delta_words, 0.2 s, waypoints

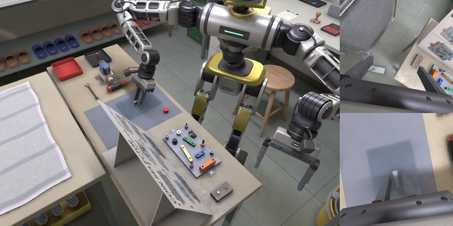R -143 780 822, -31 92 -23, -60 0 80, 27. L 301 622 357, -27 88 -39, -83 0 56, 110. Base. Camera 803, 0 73 69, 100 0 0

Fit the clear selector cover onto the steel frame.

R right 0 tipleft 1 close 27 B500500500
